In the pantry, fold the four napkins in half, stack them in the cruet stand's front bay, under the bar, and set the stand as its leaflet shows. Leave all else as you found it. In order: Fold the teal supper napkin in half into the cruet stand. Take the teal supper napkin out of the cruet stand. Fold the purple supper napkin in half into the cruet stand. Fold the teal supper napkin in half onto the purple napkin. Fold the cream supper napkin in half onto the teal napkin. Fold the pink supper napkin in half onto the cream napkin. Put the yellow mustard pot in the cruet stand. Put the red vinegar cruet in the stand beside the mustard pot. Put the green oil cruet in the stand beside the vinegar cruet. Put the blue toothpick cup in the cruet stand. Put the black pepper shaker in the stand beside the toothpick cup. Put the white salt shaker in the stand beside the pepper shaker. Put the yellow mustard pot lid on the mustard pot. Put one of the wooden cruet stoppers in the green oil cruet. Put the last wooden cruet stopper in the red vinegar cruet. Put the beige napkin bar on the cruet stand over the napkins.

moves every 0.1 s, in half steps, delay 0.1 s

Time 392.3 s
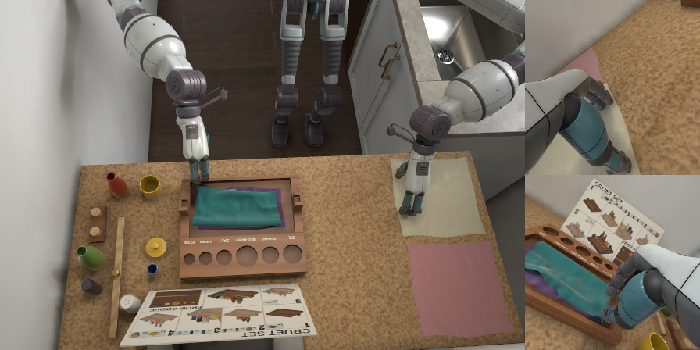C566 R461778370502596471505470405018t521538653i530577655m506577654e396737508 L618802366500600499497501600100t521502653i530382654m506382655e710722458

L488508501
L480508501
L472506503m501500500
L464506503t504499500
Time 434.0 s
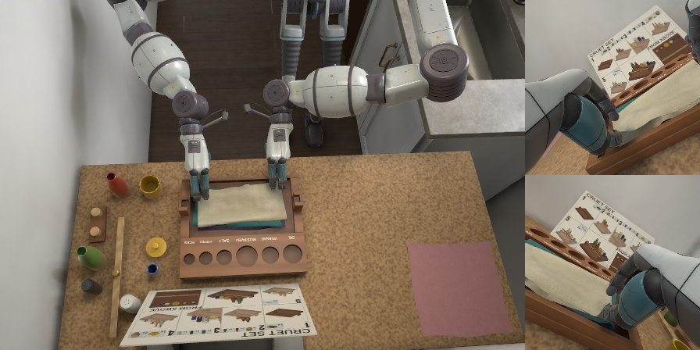C566 R461790362503586449504449414019t521539653i530578654m506577654e397743509 L518789371503585448495552585018t522461653i530423654m506423655e623716416

R502464531516500500500 L500462525517500502500e515476502
R500464525519498501500 L501468518519500501500
R500464515517498502500 L500472508517500502500
R500472508515500502500 L499480504515500500500
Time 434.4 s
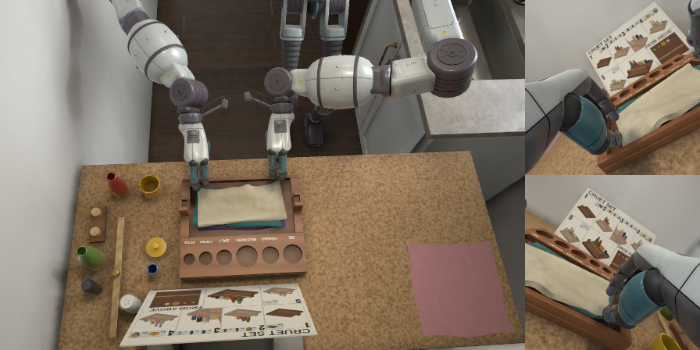C566 R461783368502591459505459409019t521539653i530578654m506577654e396736511 L517781376502591458495542591018t522461653i530423654m506423655e626712416

R501482504513500501500 L498486500510500499500
R500486502508500500500 L500492500508500500500
L500496500
R500496500502500500500
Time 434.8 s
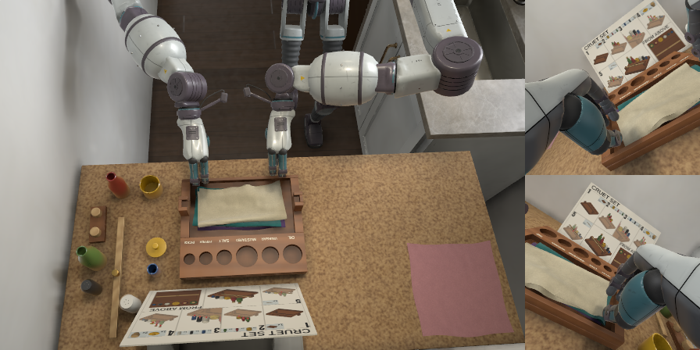C566 R461779370502594466504466406019t521539653i530578654m506577654e396736509 L517779376502594465495535593018t522461653i530423654m506423655e628712416

hold
hold
L508496498m500499500
L518490498502500500500t500504500i500496500m500496500
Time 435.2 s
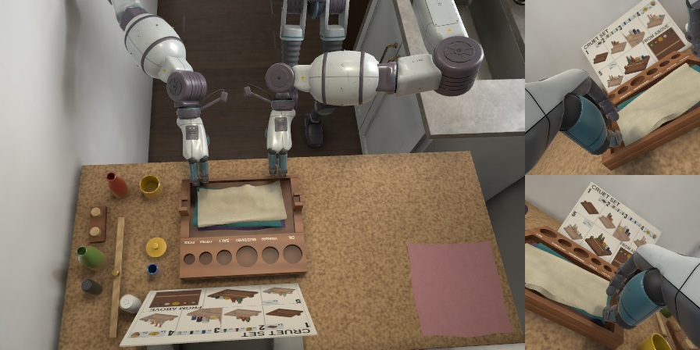C566 R461779370502594466504466406019t521539653i530578654m506577654e396736509 L517779376502594465495535594018t522461653i530423654m506423655e628712417

L532480496504500499500t500507500i500493500m500492500e536480505
L544476495506500500500t500510500i500490500m500490500e550476508
L563472488506500500500t500511500i500489500m500489500e567478512
L578478482508500500500t500512500i500489500m500489500e583484516
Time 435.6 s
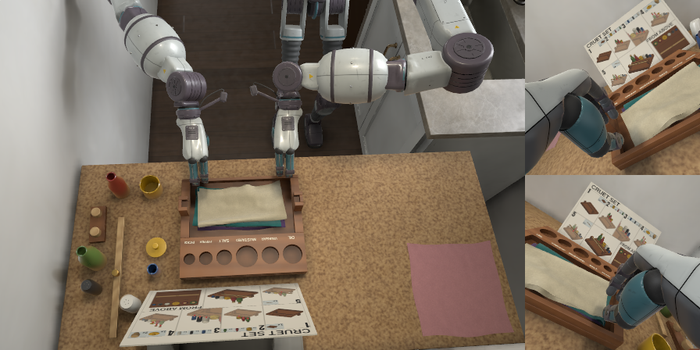C566 R461779370502594466504466406019t521539653i530578654m506577654e396736509 L525775375502595468495532595035t522469653i530414654m506414655e638708418

L584484473508500500500t500512500i500489500m500489500e587492519
L584494466511500501500t500512500i500489500m500489500e584496522
L583504460509500502500t500511500i500489500m500489500e578498524
R500500500 L579504455508502500500t500510500i500490500m500490500
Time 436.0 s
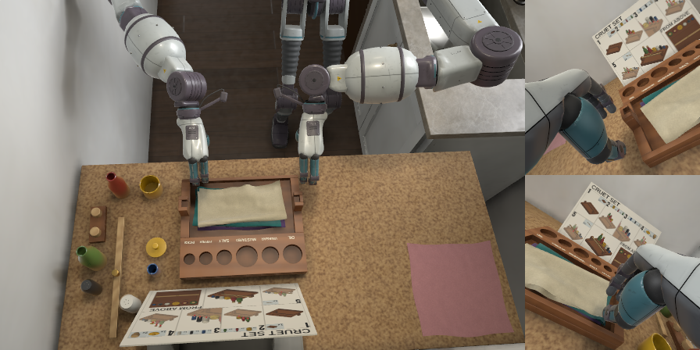C566 R461779370502594466504466406019t521539653i530578654m506577654e396736509 L542773370502597474495526596063t521484653i530400655m506400655e655706423

L576506452508502500500
L575504446506502500500e564506525
L575508444506502500500e558506525
L573508444506502500500e549504523
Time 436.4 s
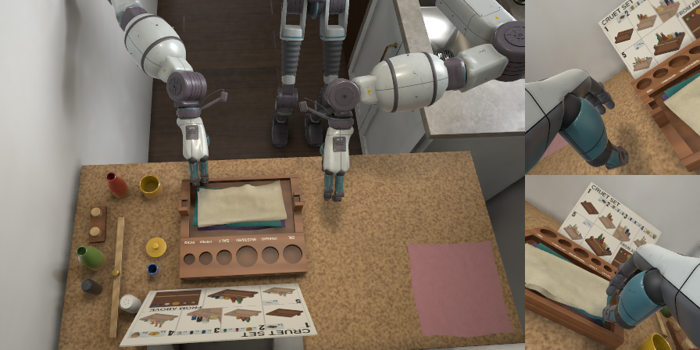C566 R461779370502594466504466406019t521539653i530578654m506577654e396736509 L558774359501598479496521598079t521492653i530392655m506392655e669707428

L570508443504502501500e545506522
L570508441504502501500e538506519
L570508443506500500500e538508519
L572510443506500500500e531506517
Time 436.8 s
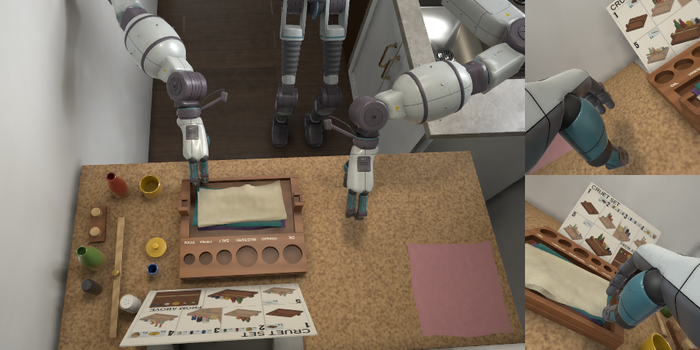C566 R461779370502594466504466406019t521539653i530578654m506577654e396736509 L573776348501599483498517599079t521492653i530392655m506392655e677709432

L572510443506500500500e529510515
L570508441507500502500e524504514
L568516444507500502500
L567510440504500501500
